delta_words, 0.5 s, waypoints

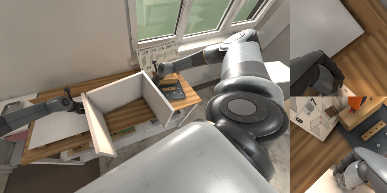R 13 608 524, -79 59 -16, 49 77 42, 0, tips 17 48 121, 24 56 126, 6 54 125, -14 61 120. L -378 639 359, 67 60 43, 65 -76 3, 0, tips 16 -44 121, 24 -54 125, 6 -52 126, -13 -48 121. Base. Head -29 55. Camera 1514, 0 82 57, 100 0 0

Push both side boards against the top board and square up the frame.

R right 5 away 3 tipaway 0 open 1t501502499i499490497m500496498r500500500 L left 8 near 1 tipaway 0t500502501i500502499m500501499r500497500 B500500500
